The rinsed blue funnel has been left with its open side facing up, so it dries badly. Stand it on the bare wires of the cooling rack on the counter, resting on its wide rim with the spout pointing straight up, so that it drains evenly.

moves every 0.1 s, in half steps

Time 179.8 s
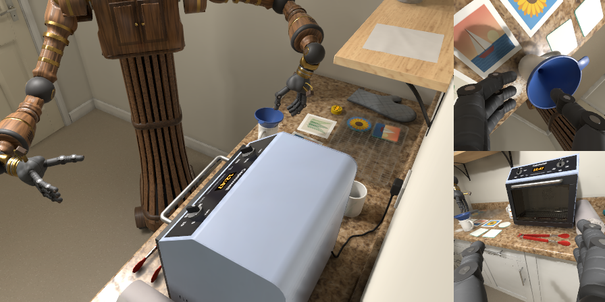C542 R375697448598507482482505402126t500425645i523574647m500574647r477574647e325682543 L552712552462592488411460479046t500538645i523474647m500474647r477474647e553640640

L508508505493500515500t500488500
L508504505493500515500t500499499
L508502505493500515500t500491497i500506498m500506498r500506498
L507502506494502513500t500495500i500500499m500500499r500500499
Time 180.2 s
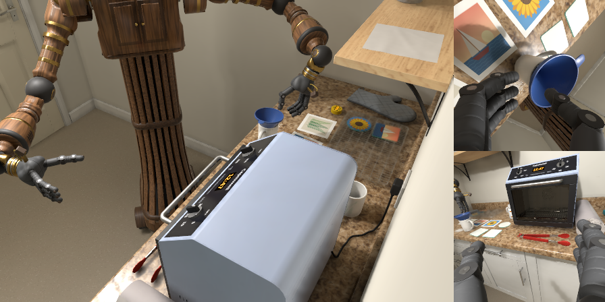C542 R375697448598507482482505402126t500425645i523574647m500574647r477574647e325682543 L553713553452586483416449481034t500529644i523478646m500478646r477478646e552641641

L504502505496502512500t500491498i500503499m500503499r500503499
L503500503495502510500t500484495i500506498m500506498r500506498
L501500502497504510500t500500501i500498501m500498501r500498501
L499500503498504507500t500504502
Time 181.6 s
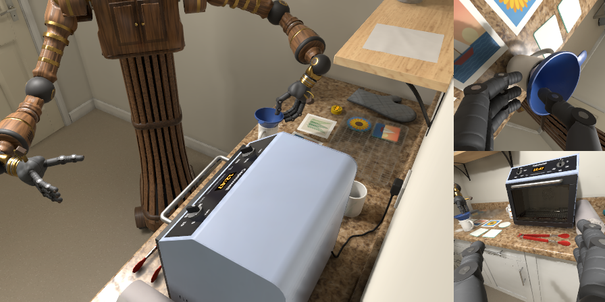C542 R375697448598507482482505402126t500425645i523574647m500574647r477574647e325682543 L548719553445581482419442487021t500521645i523482647m500482647r477482647e548653640

L488516496i500505500m500505500r500505500
L493508498t500495500i500505500m500505500r500505500
Lt500496500i500505500m500505500r500505500
Lt500496500i500506500m500506500r500506500
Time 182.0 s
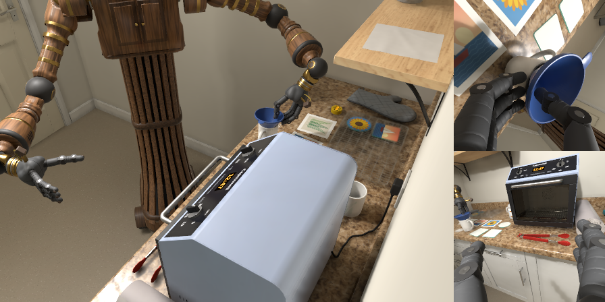C542 R375697448598507482482505402126t500425645i523574647m500574647r477574647e325682543 L546722552445581482419442487010t500516645i523488647m500488647r477488647e547656640

Lt500495500i500506500m500506500r500506500
Li500506500m500506500r500506500
Lt500495500i500505499m500505499r500505499
Lt500495500m500502499
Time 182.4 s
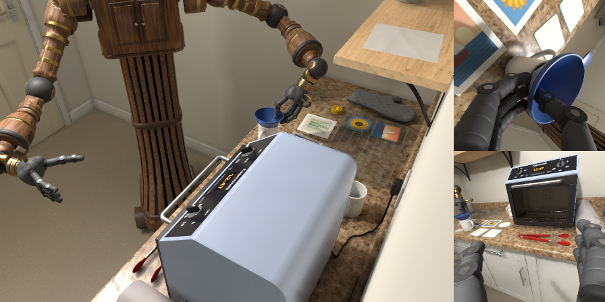C542 R375697448598507482482505402126t500425645i523574647m500574647r477574647e325682543 L546722552445581482419442487001t500511645i523494647m500493647r477494647e547655640

Lt500496498i500502499m500504498r500502499
Lt500488493i500507497m500509496r500507497
Lt500480488i500512494m500515493r500511495
Lt500478487i500512494m500516492r500512494
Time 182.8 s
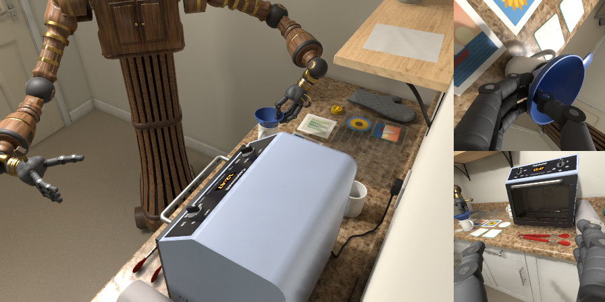C542 R375697448598507482482505402126t500425645i523574647m500574647r477574647e325682543 L546722552445581482419443487000t500508644i523497646m500493647r477498645e547655640

Lm500516493
Lr500510495
hold
L500498500
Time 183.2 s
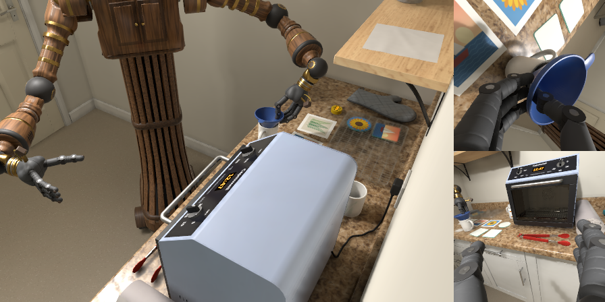C542 R375697448598507482482505402126t500425645i523574647m500574647r477574647e325682543 L546722552445581482419443487000t500508644i523497645m500494647r477498645e547655640

R511500502508500503500 L500484500498502501500
R523500504515498507500 L503468501500504500500
R535500508521498509500 L502452499500508500500
R544500509523498510500 L499442498500514500500
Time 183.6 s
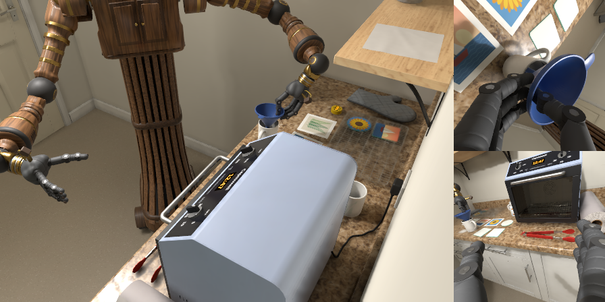C542 R380698449598513484482514403126t500425645i523574647m500574647r477574647e326683544 L547716552444581483419443490000t500508644i523497645m500494647r477498645e549651640

R551502511528498513500 L495432498500518500500
R556500513533496513500 L492424495500522500500
R557500515534498515500 L485418489499524496500
R557502515534498515500 L478420481495526493500
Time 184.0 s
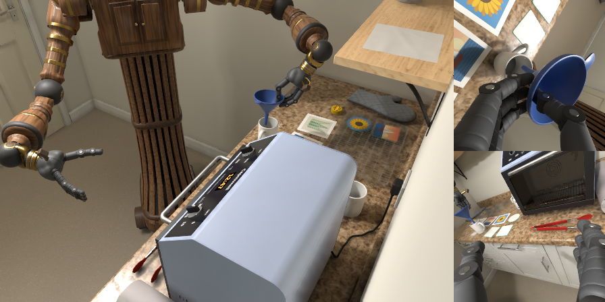C542 R392698452596526490481535408126t500425645i523574647m500574647r477574647e333685543 L545699550444582492417444503000t500508644i523497645m500494647r477498645e552645637

R557502515534498515500 L466436468491522488500
R558500517534500515500 L458458452485516484500
R558500517534500515500 L449482440479510484500
R558500517534500515500 L445502435475504486500
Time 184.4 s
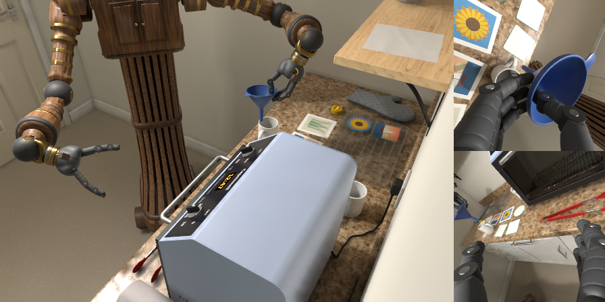C542 R403699455593537498477553418126t500425645i523574647m500574647r477574647e342685541 L538690542451587492414453518000t500508644i523497645m500494647r477498645e550652630

R556500517534500517500 L445512435474498488500
R556500517534500517500 L445514435473496491500
R556498517532500516500 L444516436472494494500
R555498520532500516500 L441518439471494496500
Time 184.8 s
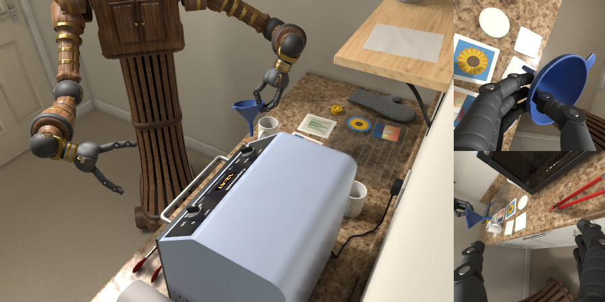C542 R417699460587548510469570436126t500425645i523574647m500574647r477574647e353682538 L524693525459587471409466525000t500508644i523497645m500494647r477498645e543666625

R555498520534500515500 L439516442470494499500
R555496522534500515500 L440516444470492499500m500516492
R554494524532500518500 L440514448470492499500
R554494524532498518500 L439514451468492501500
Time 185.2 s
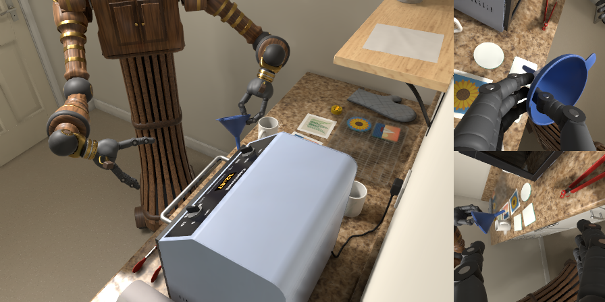C542 R429699465581554523459580456126t500425645i523574647m500574647r477574647e364678535 L511697512463579451408473528000t500508644i523498645m500494647r477498645e532679622

R557492526532498516500 L439512452468492501500
R557492527532500516500 L441510456470492501500
R556492528532500518500 L441508458470490501500
R556492530532500518500 L442508460471488502500
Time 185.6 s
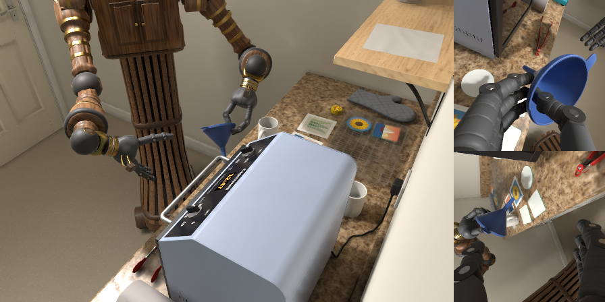C542 R441698471574556538449583476126t500425645i523574647m500574647r477574647e375670531 L498699502466565432406479527000t500508644i523498645m500494647r477498645e516693621

R554490531532502516500 L443508464471488502500
R552492530530502517500 L443506468472488500500
R545494528527502515500 L446504471474486499500
R538494526524502512500 L450506474478486500500
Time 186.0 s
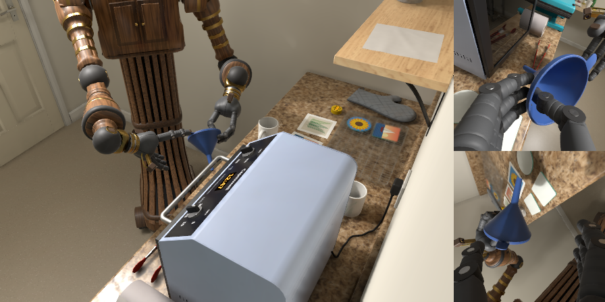C542 R453696478567555550439579496126t500425645i523574647m500574647r477574647e383662529 L486700493473549417404484522000t500508644i523498645m500494647r477498645e493703621

R529496519518502508500 L456504480482486498500
R522496513513502506500 L462504484484488497500
R512498508506502504500 L470502488489490498500
L477502491493492498500
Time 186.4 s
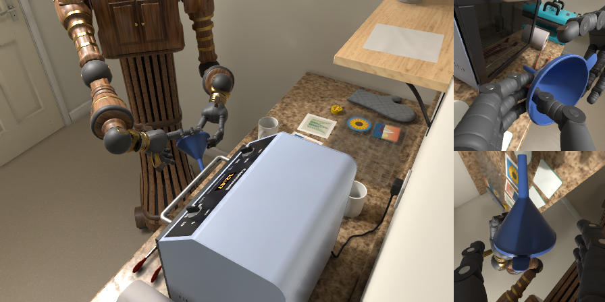C542 R458696481565553554435576505126t500425645i523574647m500574647r477574647e386658528 L478701489482539410402487515000t500508644i523498645m500494647r477498645e473707621

R501500502500500500500 L488500496496494500500
hold
hold
hold
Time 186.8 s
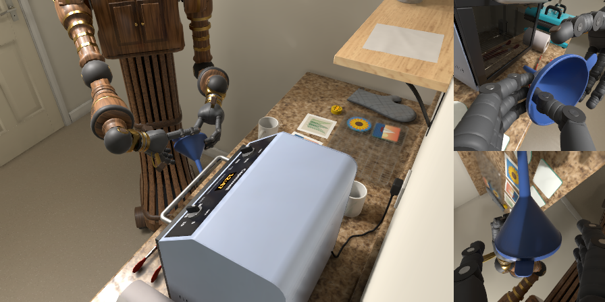C542 R458696481565553554435576505126t500425645i523574647m500574647r477574647e386659528 L476701489484537409401488512000t500508644i523498645m500494647r477498645e469707621

hold
R510506515498506501500t500504500i500496500m500496500r500496500
R521512528497510503500t500512500i500488500m500488500r500488500
R522514530497508503500i500489500m500489500r500489500
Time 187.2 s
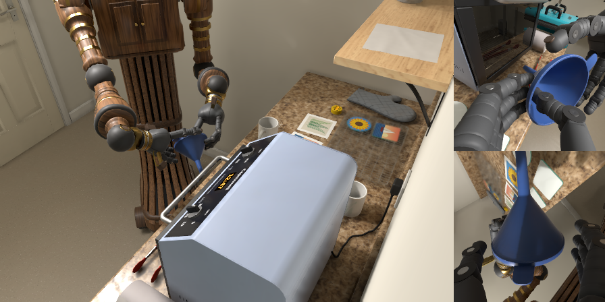C542 R460698484567554551434575507121t500430646i523568647m500568647r477568647e388665533 L476701489484538409402488512000t500508644i523498645m500494647r477498645e469707621

R519510521t500510499i500490499m500490499r500490499 Lt500479488i500510495m500517491
R511508511t500507499i500490499m500490499r500490499
Rt500495500i500489500m500501500r500489500
Rt500502502i500500501m500495502r500500501 Li500509496r500512494
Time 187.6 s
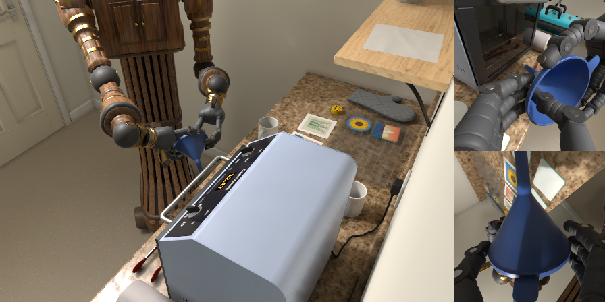C542 R462699486567555550434575507110t500435645i523554646m500562645r477554646e389668536 L477701489484537409402488512000t500508644i523498645m500494647r477498645e469707621

Rt500512504i500499502m500491503r500499502
Rt500521503i500496501m500487502r500496501
Rm500487502
Rt500520500i500492499m500481501r500492499 Lt500484492i500507497m500513494r500509496
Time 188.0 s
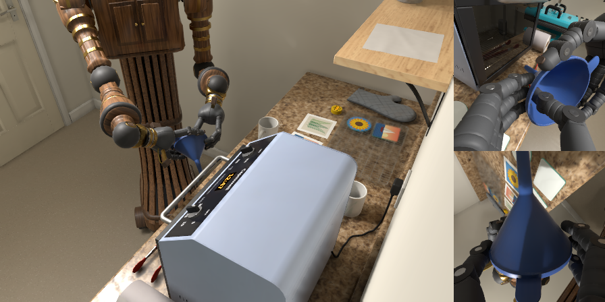C542 R462699486567555550434575507108t500438647i523552648m500564646r477551648e389668536 L476701489484538409402488512000t500508644i523498645m500494647r477498645e469707621

Rt500520500i500491499m500478501r500493499 Lt500494498i500502499m500505498r500503499
Rt500521500i500491500m500477501r500494500 L499496503t500501500i500499500m500499500r500499500
L501492513501500502500t500502500i500498500m500498500r500498500
L505486524504500505500t500503500i500497500m500497500r500497500
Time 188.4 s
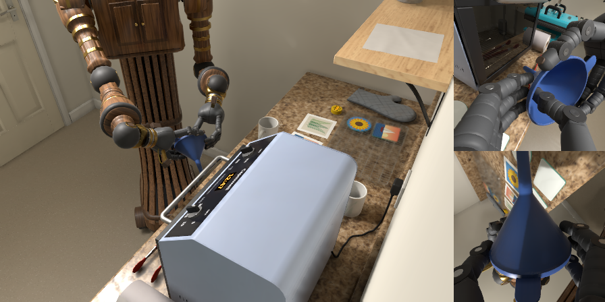C542 R462699486567555550434575507105t500439646i523550647m500562646r477544647e389668536 L476700490484538409402487512001t500511644i523497646m500492647r477496646e469707622

L507478529510498509500t500503500i500496500m500496500r500496500
L508472531514496514500t500513500i500484501m500487500r500485500
L507464529518494519500t500522500i500477501m500481500r500481499
R500500500497498499500 L508458527521494522500t500523500i500479501m500482500r500475499
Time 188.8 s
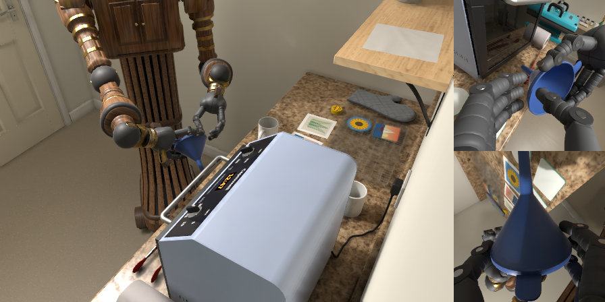C542 R462699487567555550434575507104t500440646i523550647m500562646r477543648e389668536 L478694496482544412403476508023t500522645i523483646m500481647r477483646e476707623

R500500500486490490500 L509456522521492522500t500512500i500486500r500485500
R500498500473478478500 L509456518520492520500t500504500r500493501
R500498500461468470500 L508464510516494515500t500499500r500500501
R500498500455462466500 L506472504512496510500
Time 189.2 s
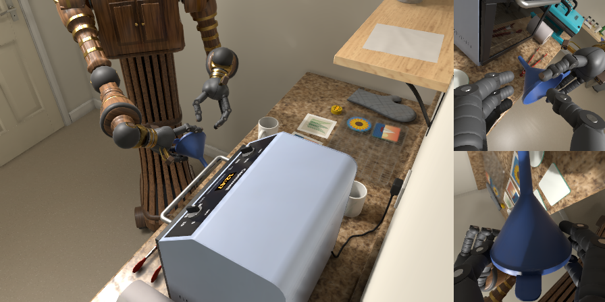C542 R463699486567555550446582483104t500440646i523550647m500562646r477543648e389668536 L480686500480554418408462498046t500534645i523470646m500470647r477468647e486705617

R500500500452460465500 L503478501510498509500r500501500
R500500500450460463500 L502478499510498509500
R500498500450460463500 L504480499511496511500
R499498503450460465500 L504480499511496511500
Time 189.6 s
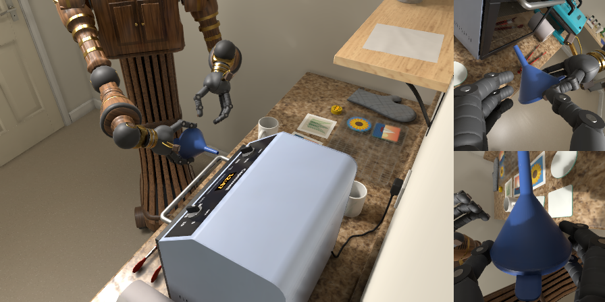C542 R463699486567555550481578440104t500440646i523550647m500562646r477543648e389668536 L480681500477558422411455492046t500533645i523469646m500469647r477469647e491703611

R499498503450460465500 L503480497511496511500
R500500500452460463500 L501482497511498511500
R500500500452462463500 L500484496511498511500
R500500500455464466500 L500484496511496511500
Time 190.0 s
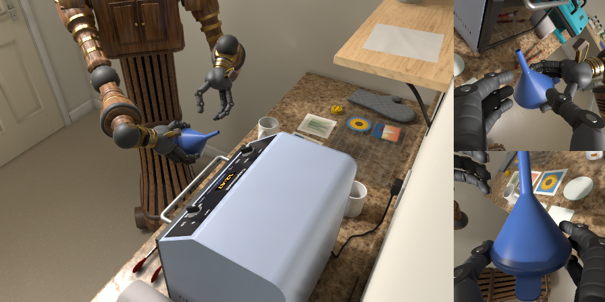C542 R463699486567555549521550416104t500440646i523550647m500562646r477543648e389668536 L481677500474563426415448486046t500533645i523469646m500469647r477469647e495700604

R500498500459466471500 L500484496511496511500
R498498501465472475500 L500486496511496511500
R499500503479482484500 L500484496511496511500
R501500502491492493500 L501484497510496509500
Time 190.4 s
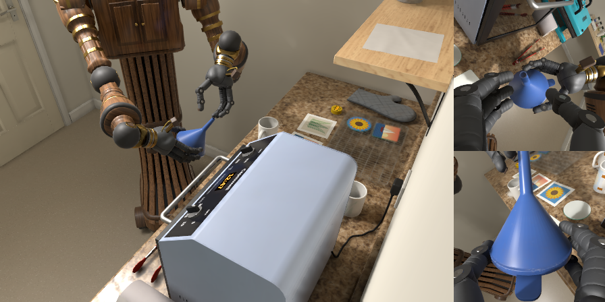C542 R462699486567555550546522414104t500440646i523550647m500562646r477543648e389668536 L481674499471566431421443479046t500533645i523469646m500469647r477469647e497698598

R500498500497496497500 L502490499507498506500
hold
hold
hold
hold
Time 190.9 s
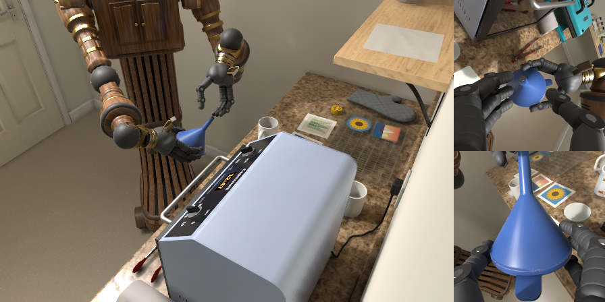C542 R463699486567555550548520414104t500440646i523550647m500562646r477543648e389668536 L481673498470567432423441477046t500533645i523469646m500469647r477469647e498697596

L501516491497498503500t500496500i500504500m500505499r500504500
L502530482495498508500t500495500i500505500m500506499r500505500
L499532479495498508500t500495500i500505500m500506500r500505500
L497526482496498506500t500499500i500501500m500501500r500501500
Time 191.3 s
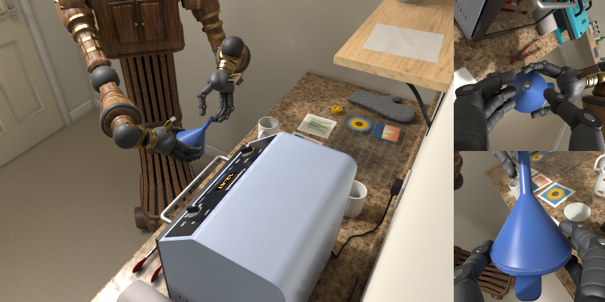C542 R463699486567555550547520414104t500440646i523550647m500562646r477543648e389668536 L481678495467564430426437477037t500529645i523473646m500474646r477473647e497698600

L494520483t500492498i500503499m500503499r500504499
L492514486t500497500i500502500m500501500r500502500
L495506493500500500500t500492498i500504499m500505499r500504499
Lt500501501i500501501m500500501r500500501
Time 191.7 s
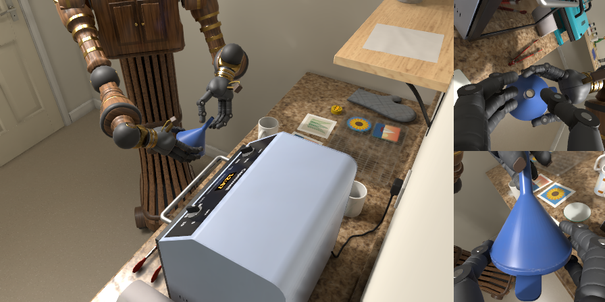C542 R462699486567555550547520414104t500440646i523550647m500562646r477543648e389668536 L480682492467563430426436477030t500524644i523476646m500477646r477476646e493699599

hold
hold
Lm500499500
hold
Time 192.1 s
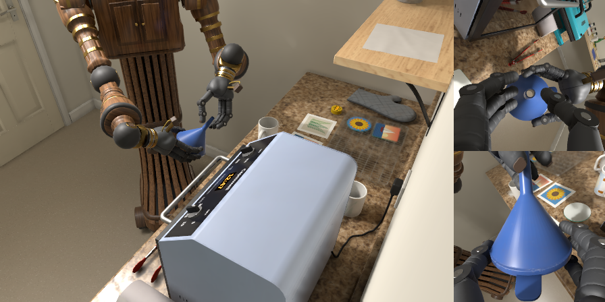C542 R463699486567555550547520414104t500440646i523550647m500562646r477543648e389668536 L480682492467563430426436477032t500525645i523476647m500476647r477475647e493699599

hold
L498498501
hold
Rt500518501m500478502
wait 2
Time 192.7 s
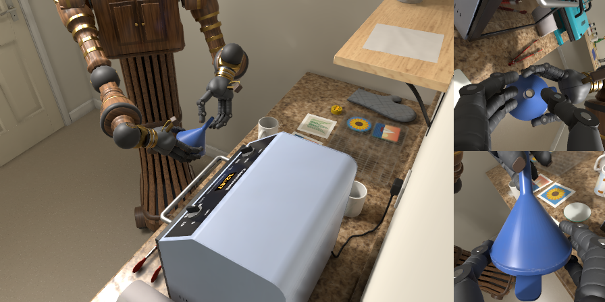C542 R463699486567555550547520414104t500440646i523550647m500562646r477543648e389668536 L480681492467563430426436477032t500526645i523476647m500476647r477475647e493699599

L499502498t500494500i500506500m500505500r500506500
L499504496501502502500
Lt500494500i500506500m500505500r500507500
L500500500t500494500i500506500m500505500r500507500
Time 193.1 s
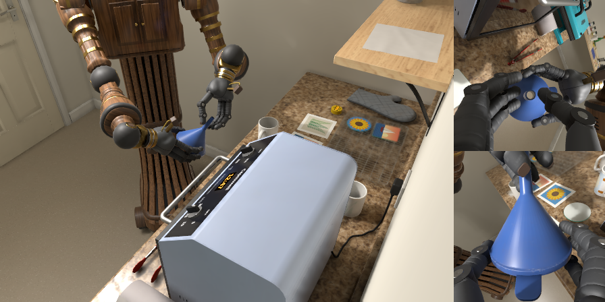C542 R462699486567555550547520414104t500440646i523550647m500562646r477543648e389668536 L480682492466563430427436478022t500521645i523481647m500480647r477481647e493699599

Lt500494500i500506500m500505500r500507500
Lt500494500i500506500m500505500r500507500
Lt500494500i500505500m500505500
Lt500499499i500501499m500501499r500502499
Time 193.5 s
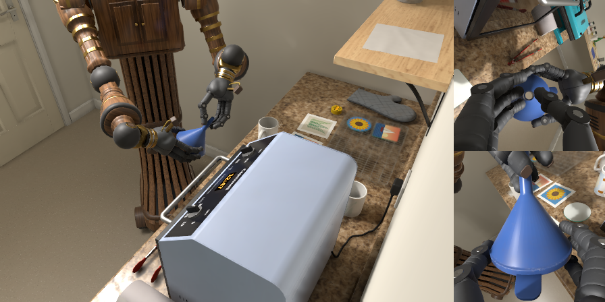C542 R462699486567555550547520414104t500440646i523550647m500562646r477543648e389668536 L480682492466563430427436478013t500516645i523487647m500484647r477488647e493699599

Lt500494497i500503498m500504498r500503498
Lt500489495i500505498m500507497r500505497
Lt500485494i500506498m500509497r500507497
Lt500490496i500503499m500507498r500506498
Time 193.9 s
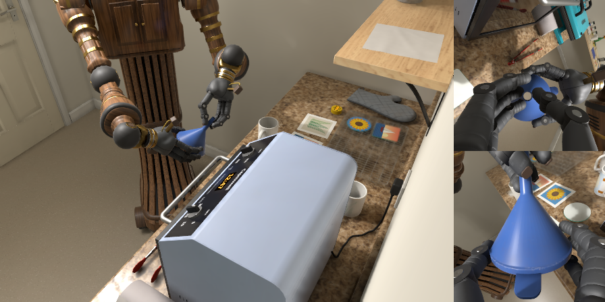C542 R463699486567555550547520414104t500440646i523549647m500562646r477543648e389668536 L480682492466563430427436478010t500512644i523493645m500484647r477489646e493699599

L500498500t500489495i500502499m500509497r500508497
Lt500488494i500502499m500510496r500509496
Rt500513501i500495500m500483502 Lt500487494m500511496r500510496
Rt500504501i500498500m500494501 Li500502499
Rt500499500i500501500m500501500r500501500
Rt500498500i500502500m500502500r500503500
Rt500497500i500503500m500503500r500504500
